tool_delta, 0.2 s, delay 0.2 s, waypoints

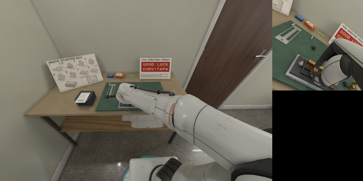R -62 510 498, -1 98 19, 3 -19 98, 1, tips 21 50 176, 23 80 178, 9 64 90, -15 60 80, -31 60 72. Base. Head -3 40. Camera 590, 0 64 77, 100 0 0

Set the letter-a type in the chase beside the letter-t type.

R498500500500500500499t501514496i502486495m500500500r500500500l501500500 B500500500
